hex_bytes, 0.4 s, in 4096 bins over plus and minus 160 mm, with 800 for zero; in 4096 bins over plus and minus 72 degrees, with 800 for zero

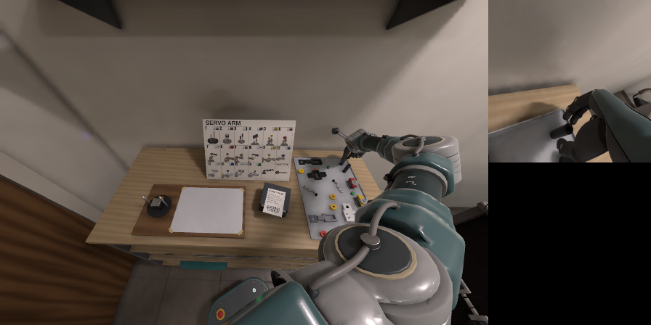R 530 644 567, 0 100 0, 78 0 62, 30, tips 15 24 125, 24 69 125, 6 70 125, -10 40 66, -21 39 60. Base. Head -29 50. Camera 703, 0 77 64, 100 0 0

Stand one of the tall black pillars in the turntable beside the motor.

7F4807834800800800AF2800800800800800800800800800800800800800800800800800800800800
